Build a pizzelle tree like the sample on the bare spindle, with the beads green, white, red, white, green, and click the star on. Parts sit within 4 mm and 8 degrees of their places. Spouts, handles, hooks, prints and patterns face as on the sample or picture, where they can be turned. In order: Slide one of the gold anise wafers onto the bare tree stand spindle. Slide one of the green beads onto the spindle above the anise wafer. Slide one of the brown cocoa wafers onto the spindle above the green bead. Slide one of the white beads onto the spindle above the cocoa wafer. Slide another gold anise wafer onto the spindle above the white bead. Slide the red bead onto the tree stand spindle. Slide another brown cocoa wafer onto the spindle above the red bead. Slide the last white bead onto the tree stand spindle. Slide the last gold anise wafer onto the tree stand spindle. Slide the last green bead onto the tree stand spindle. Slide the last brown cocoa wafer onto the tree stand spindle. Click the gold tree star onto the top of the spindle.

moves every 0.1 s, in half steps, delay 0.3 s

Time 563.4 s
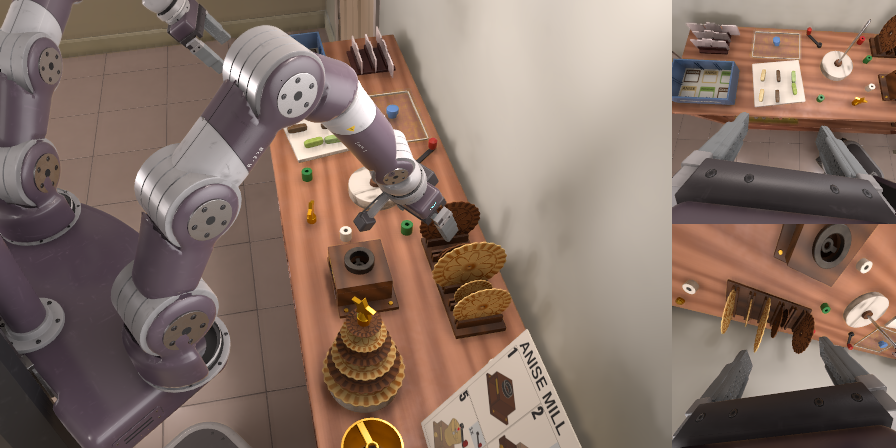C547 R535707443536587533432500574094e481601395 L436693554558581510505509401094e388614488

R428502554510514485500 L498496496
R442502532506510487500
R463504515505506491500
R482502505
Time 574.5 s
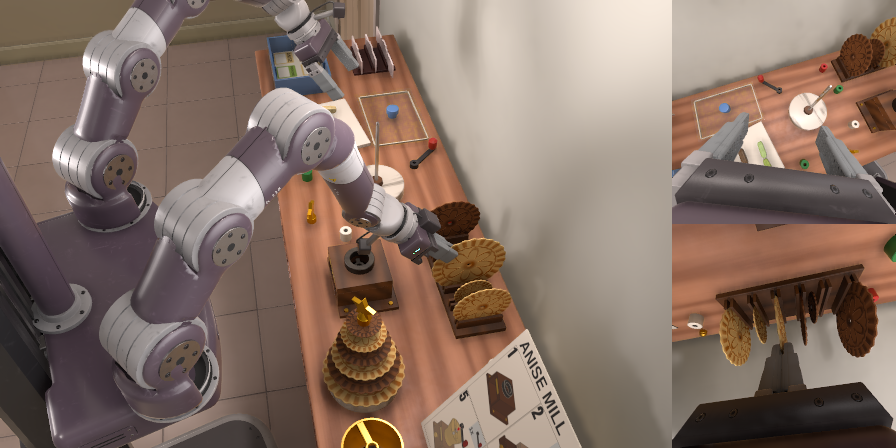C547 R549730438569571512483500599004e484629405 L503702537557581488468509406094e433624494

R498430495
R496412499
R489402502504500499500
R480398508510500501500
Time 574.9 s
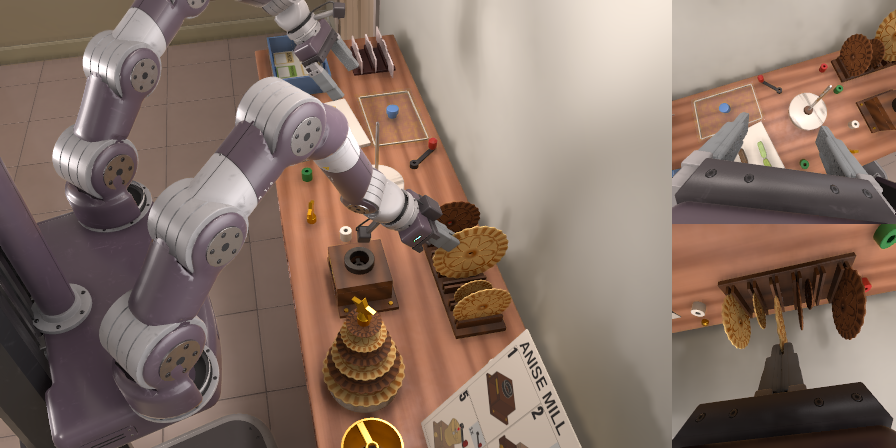C547 R549718438569571512483500598004e480620401 L503702537557581488468509406094e433624494

R466400518516500503500
R453410526521500505500
R439428535530500506500
R429446545534500506500
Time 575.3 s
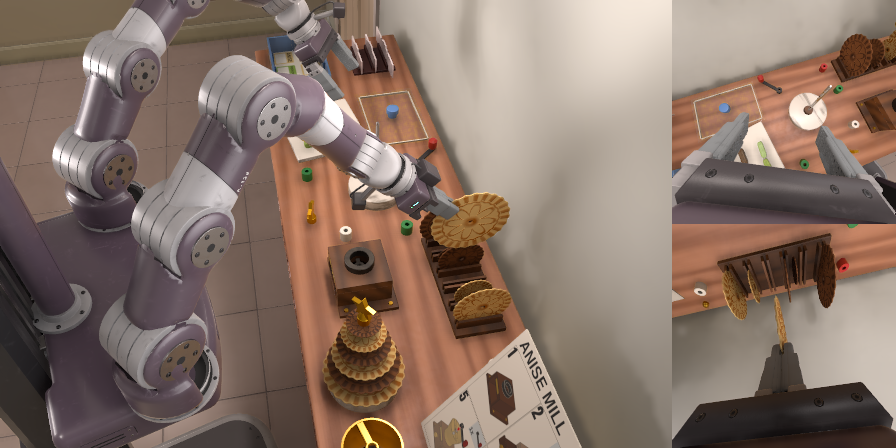C547 R546699440569571516482495598004e473611395 L503702537557581488468509406094e433624494

R428462549536498506500
R431472552538498507500
R438476556537498509500
R445476559537498509500
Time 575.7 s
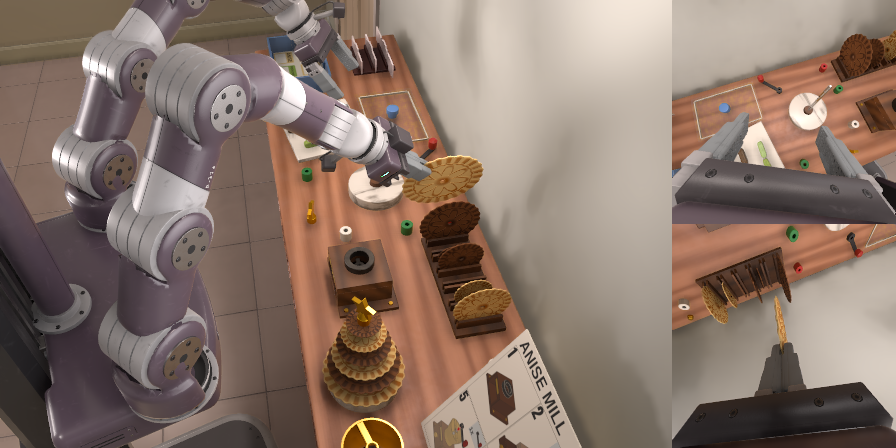C547 R532685449566568532483473595004e462602388 L503702537557581488468509406094e433624494

R451476565538498507500
R458474570538500507500
R467474575537498509500
R476474580538498507500
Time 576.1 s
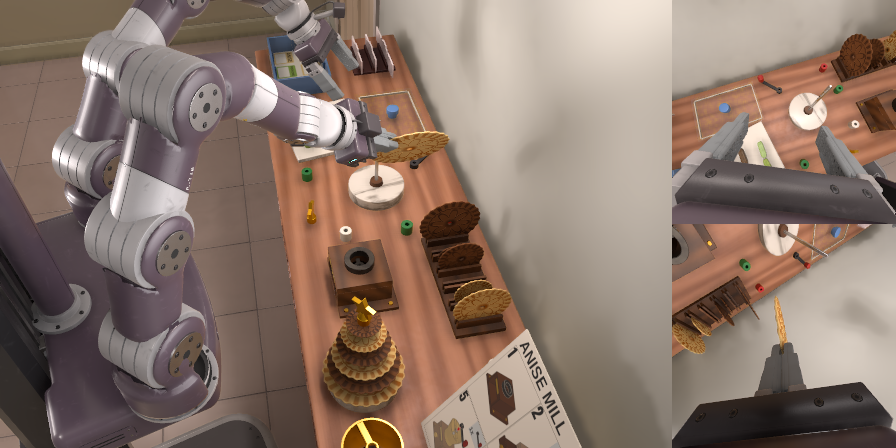C547 R520680461562561550484448584004e456601386 L503702537557581488468509406094e433624494

R484476581538498507500
R487482578538498507500
R490494569538498507500
R492508559538498507500
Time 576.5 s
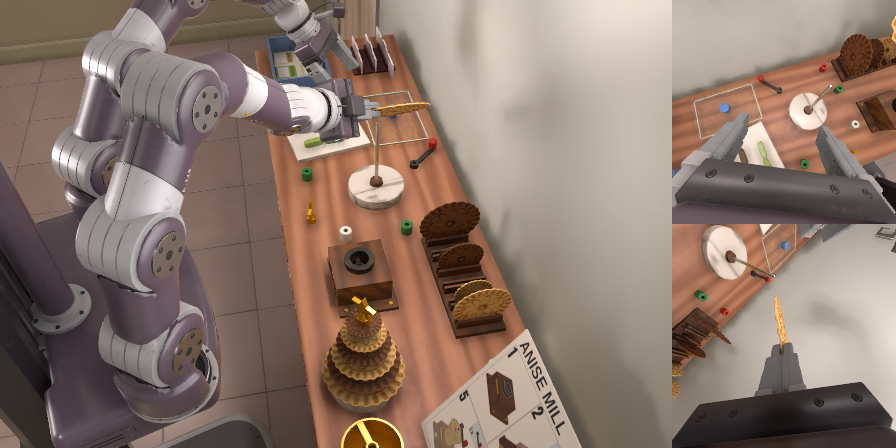C547 R514675478559548564487427567004e454605389 L503702537557581488468509406094e433624494

R491522548538498507500
R493532538540498506500
R494544530540498506500
R494552523538498507500
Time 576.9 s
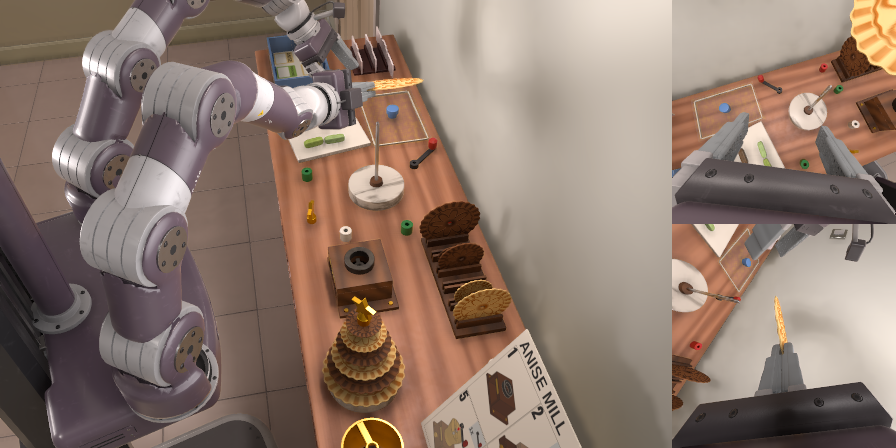C547 R512675493557533575492411545004e456613397 L503702537557581488468509406094e433624494

R497562516538498507500
R497566509536498506500
R497554501528498504500
R497536497518498502500
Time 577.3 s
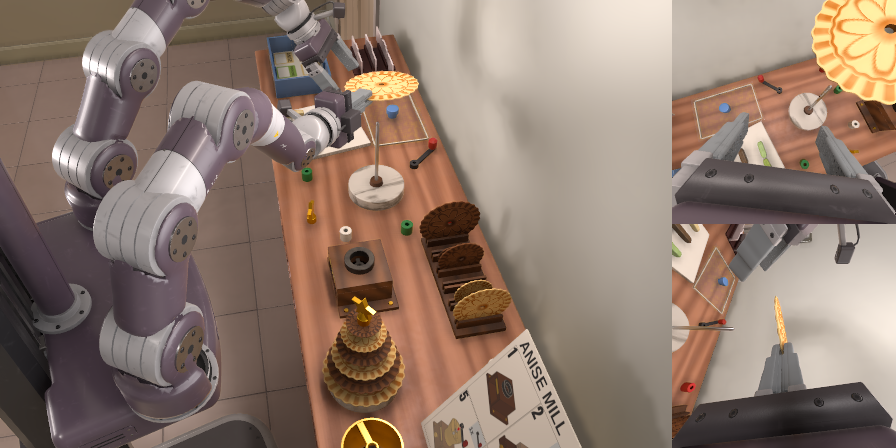C547 R511685499555513582496402519004e459625406 L503702537557581488468509406094e433624494

R497518497510498501500
hold
hold
hold
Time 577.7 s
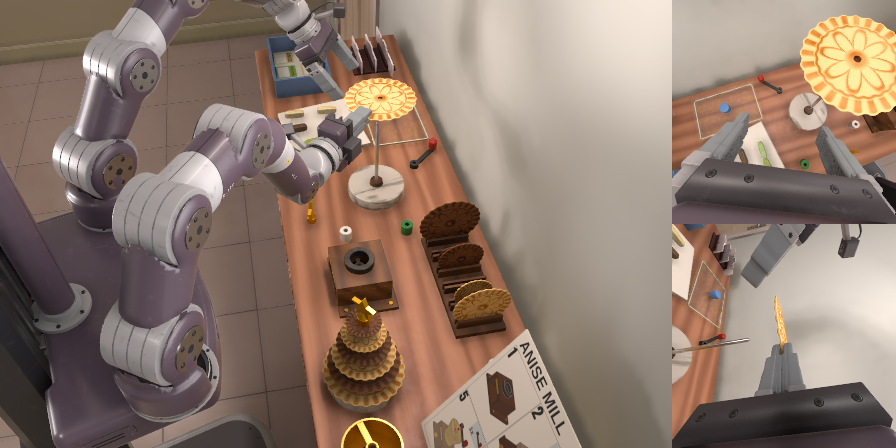C547 R511696500554500584499400500004e463640413 L503702537557581488468509406094e433623494

R499502497 L499502497
R499512497e502512505 L499510497e501516503
R499520496e501520504 L499518497e500526500
R499516496e500520500 L499516497e500524500
R499504497
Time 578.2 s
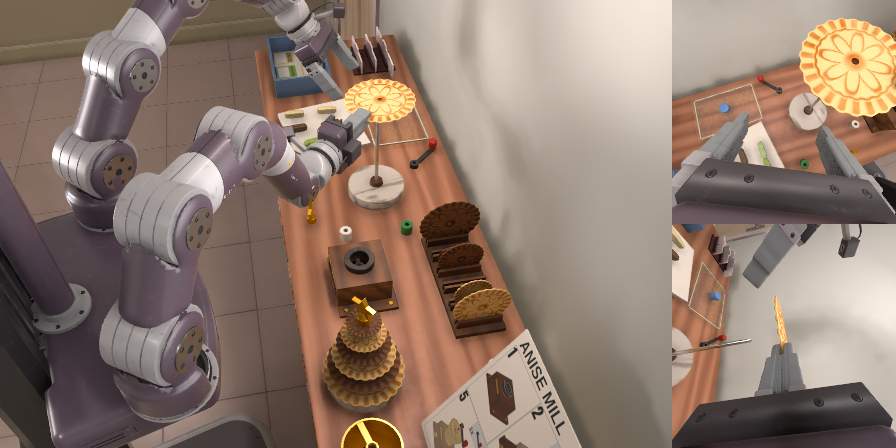C547 R511697500554500584499400500004e463641413 L503702537557581488468509406094e433624494

hold
hold
hold
L499500497
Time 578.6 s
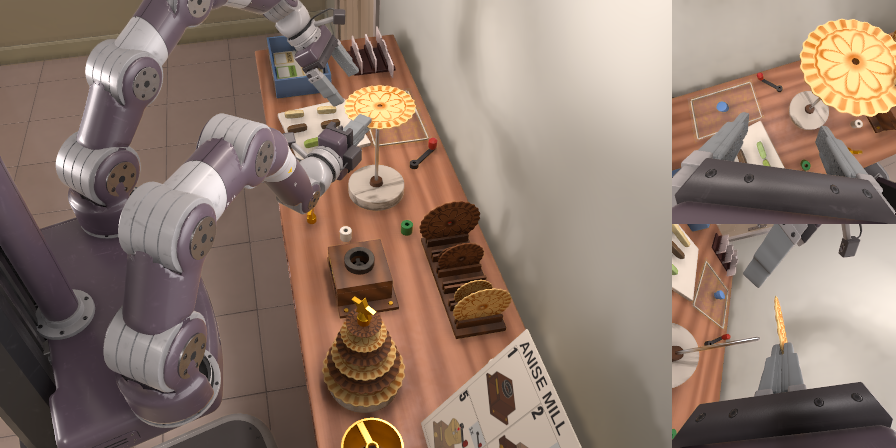C547 R511700500554500584499400500004e463644414 L503706537557581488468509406094e433627494

R499504497
R499520497
R498530499499500502500
R501520498
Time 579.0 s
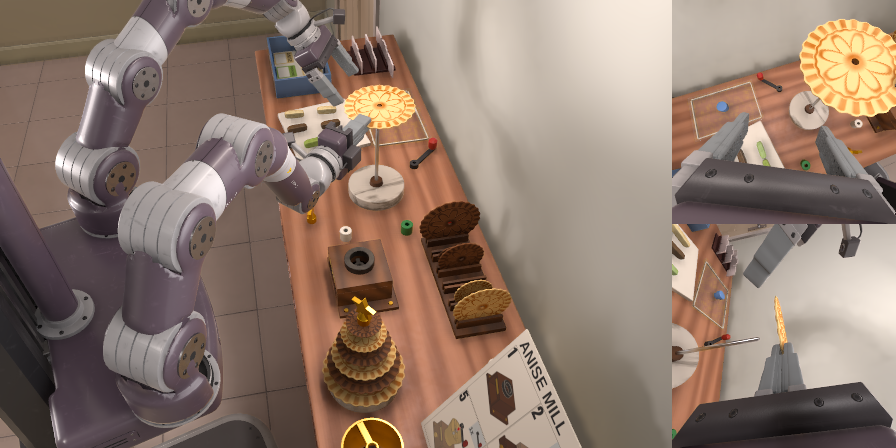C547 R511700500554500584499400500004e463644414 L503706537557581488468509406094e433627494

R499506497
hold
hold
hold
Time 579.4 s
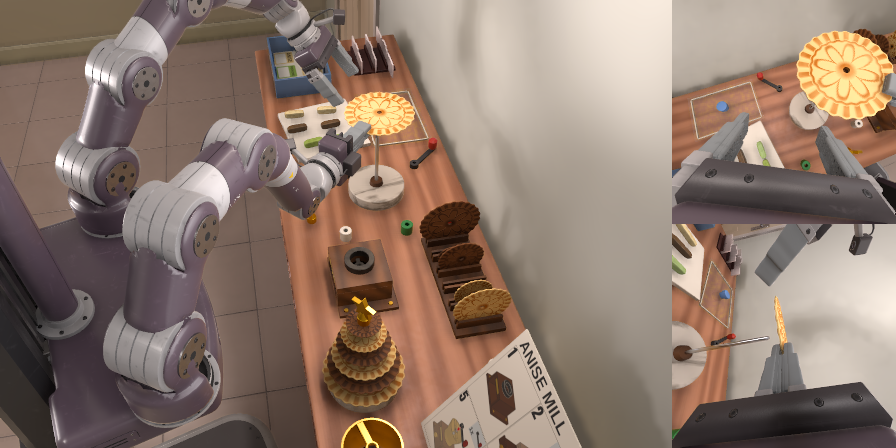C547 R511705501554500584500400500004e464648415 L503706537557581488468509406094e433627494

R497506501
R495516507
R496520505
R498518499502500501504
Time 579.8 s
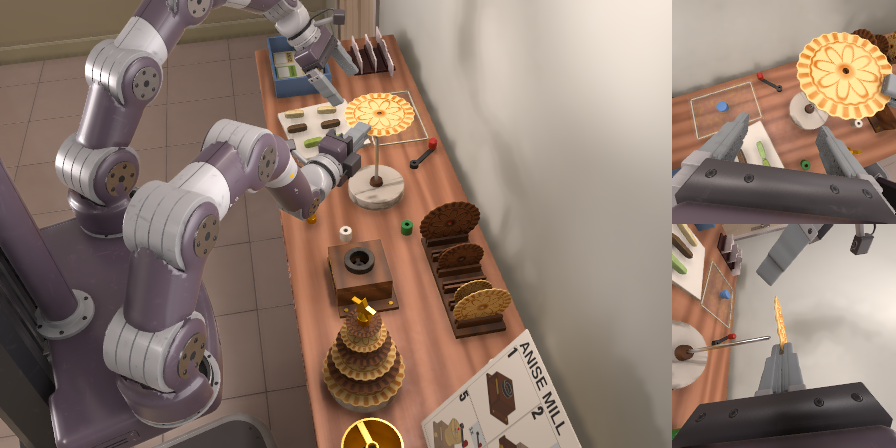C547 R511705501554500584500400500004e463648415 L503706537557581488468509406094e433627494

R499510497
R499502497
R499504497
R499508496
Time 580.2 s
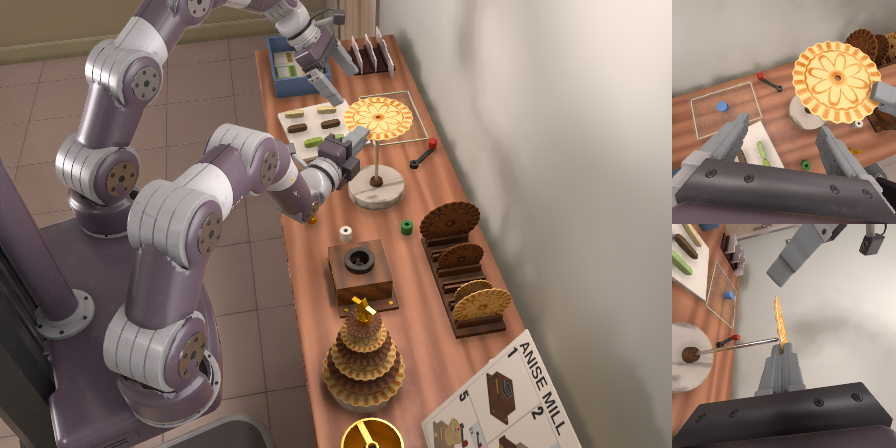C547 R510709502554500584500400500006e464652417 L503706537557581488468509406094e433627494

hold
R499500497
hold
hold
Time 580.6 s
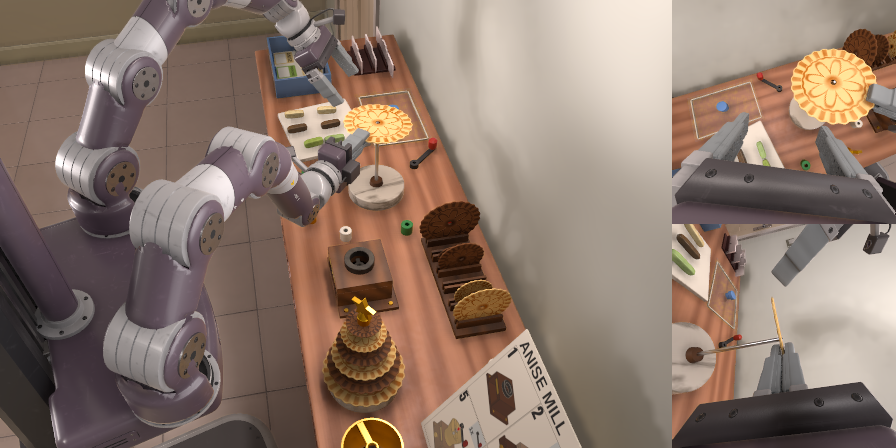C547 R510711502554500584500400500006e464653418 L503706537557581488468509406094e433627494

R499498497500500500512
hold
hold
hold
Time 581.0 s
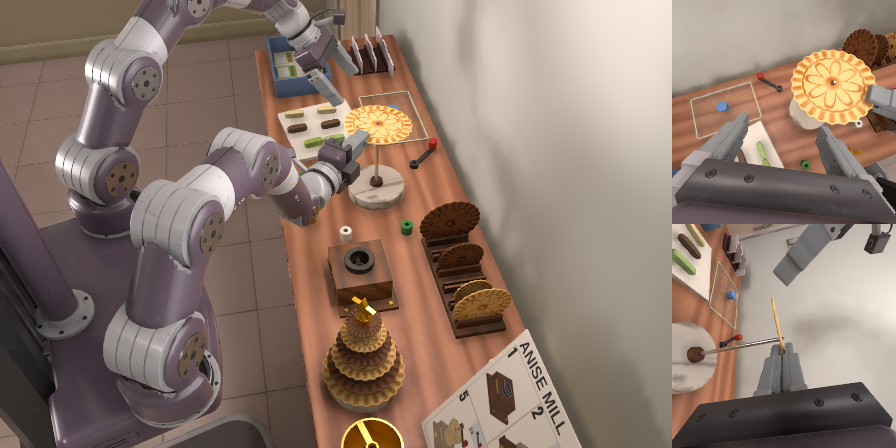C547 R510711502554500584501400500006e464653418 L503706537557581488468509406094e433627494

R499498496
R499510496494500504500
R499524496487500508500
R499536497479500512500
R499546497473500516500
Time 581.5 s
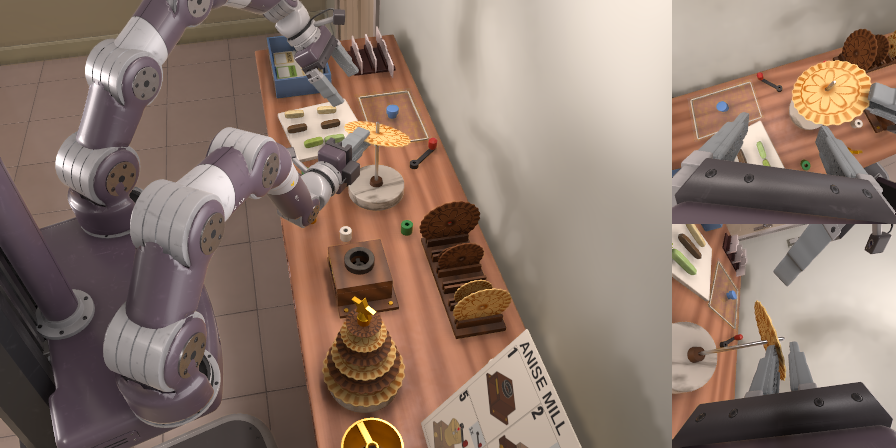C547 R510711502554500584501400500018e464653418 L503706537557581488468509406094e433627494

R498550495472500520500
R498550493472500520500
R498552493471500517500
R498550495471500517500
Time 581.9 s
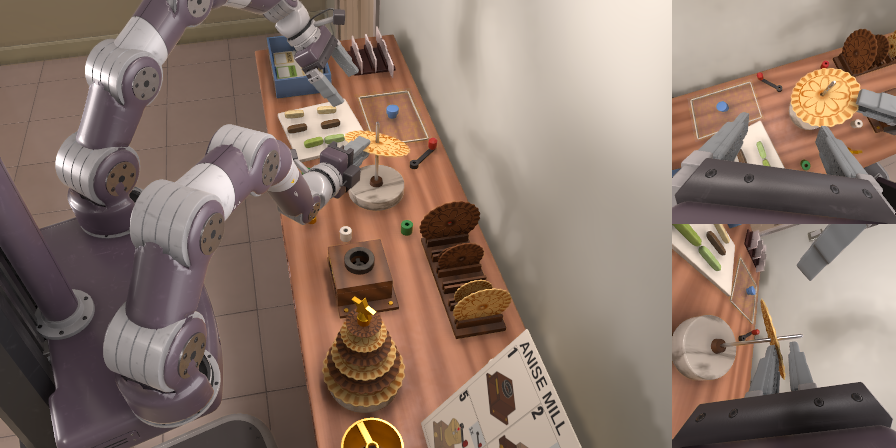C547 R511721502553520582511402517018e464651418 L503706537557581488468509406094e433627494

R498548495470500519500
R498550495472500518500
R498556495483500511500
R499562496494500506500
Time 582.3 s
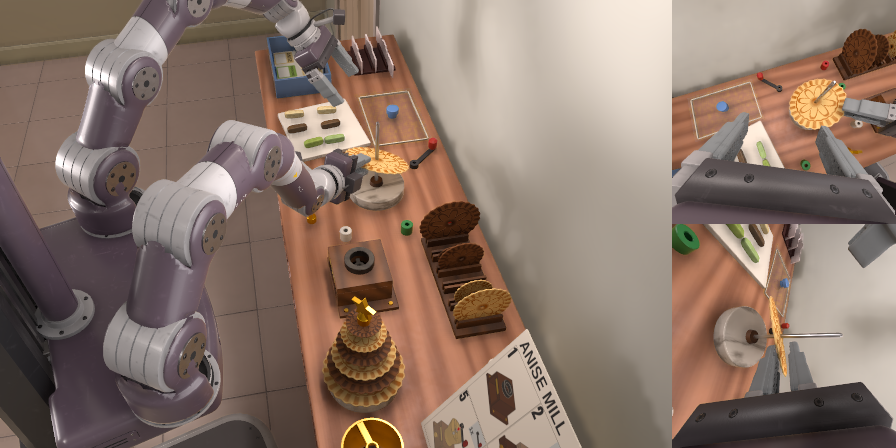C547 R510732501549544575524410537018e465651419 L503706537557581488468509406094e433627494

R499556497
R499542497500500500500
R499526497
R499514497
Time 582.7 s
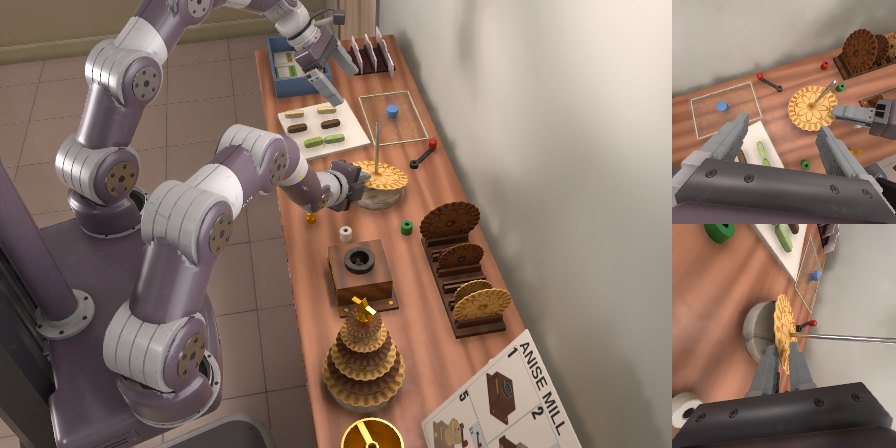C547 R510744501545556570530417547018e467656421 L503706537557581488468509406094e433627494

hold
hold
hold
hold
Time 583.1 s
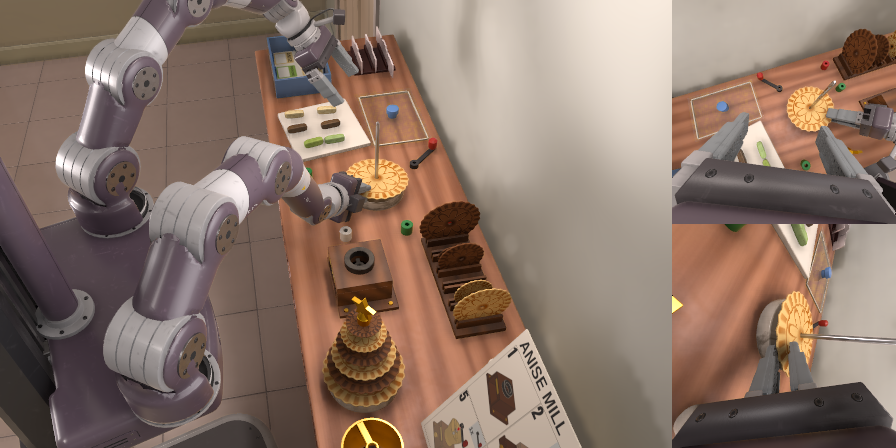C547 R510751501545556570531417547018e467662423 L503706537557581488468509406094e433627494

R492498487
R484496473
R477484462502502501500
R476468460504506501500
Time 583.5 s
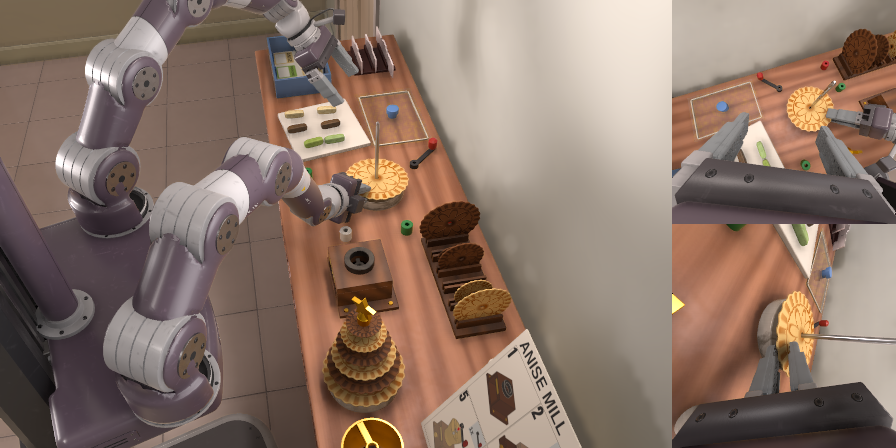C547 R510751501545556570531417547018e467662423 L503706537557581488468509406094e433627494

R485462471510514508500
R495462485517524512525
R500468494519528513500
R501472496519530513500
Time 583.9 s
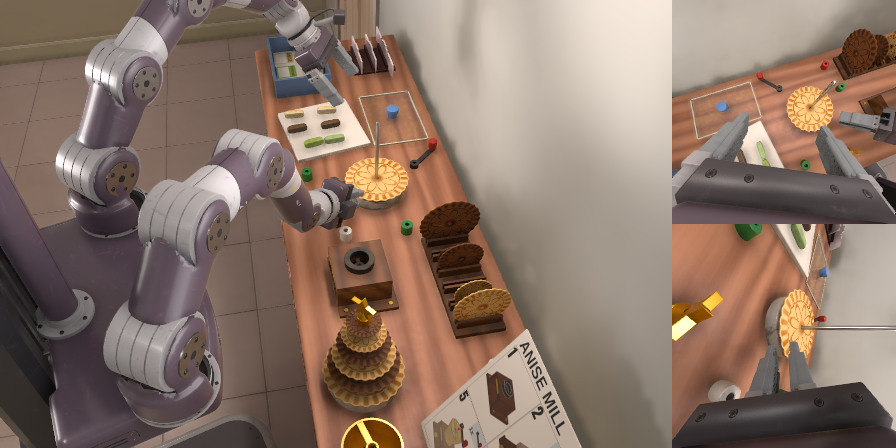C547 R506747493546555569533416544018e465656420 L503706537557581488468509406094e433627494

R504474495521530514500
R506478494521528514500
R509482493519528513500
R511484493519530513500
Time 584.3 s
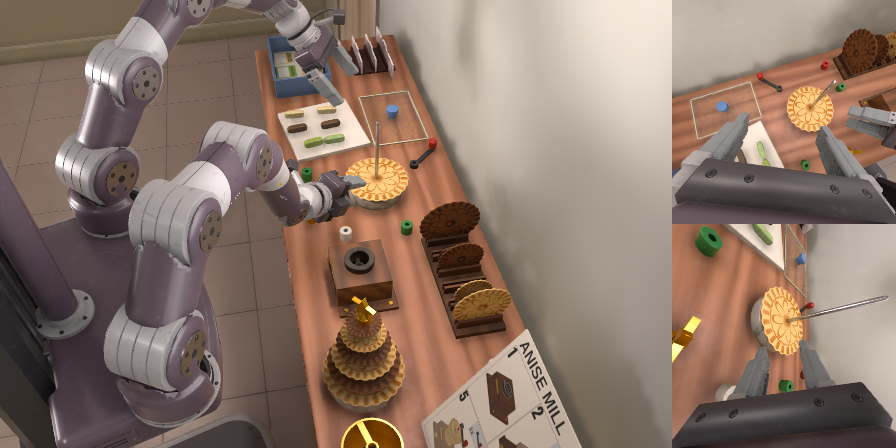C547 R506740492555551566549416523043e461652420 L503706537557581488468509406094e433627494

R512490491521530514500
R513494492521528514500
R516496491519528513500
R517498489519528513500
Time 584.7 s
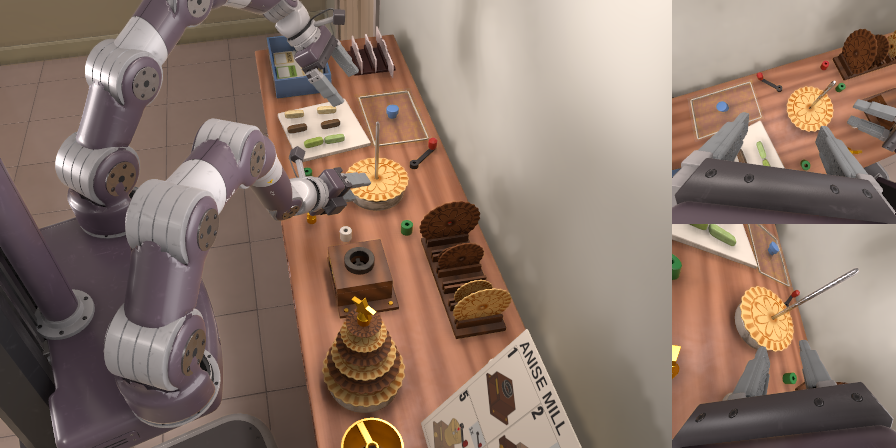C547 R508737491564548560560420499043e459651420 L503706537557581488468509406094e433627494

R519500488519528513500
R519500488519528513500
R522502487521530514500
R522504487521530514500
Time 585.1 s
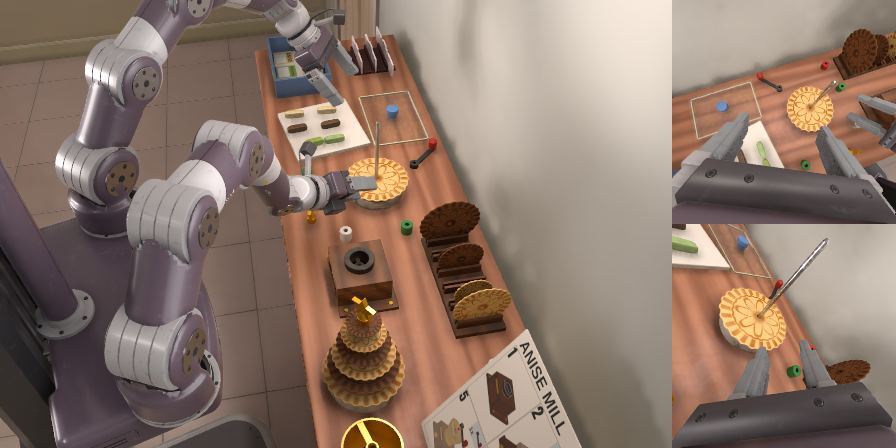C547 R512737490571546553565429475043e458652421 L503706537557581488468509406094e433627494

R521504488519528513500
R519504488519528513500
R520504486519528513500
R520506486519528513500
